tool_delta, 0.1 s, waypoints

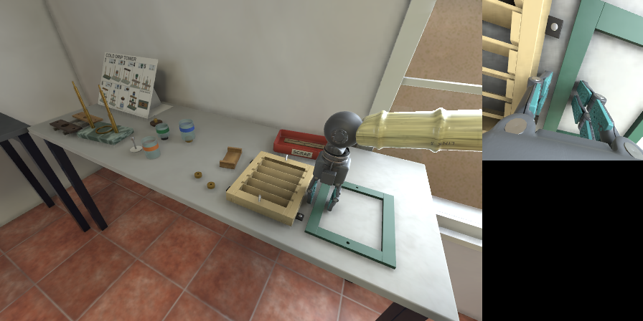R 242 477 461, -1 100 0, 88 0 -48, 47. Base. Camera 498, 0 59 81, 100 0 0

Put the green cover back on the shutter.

R500500500500502500470 B500500499
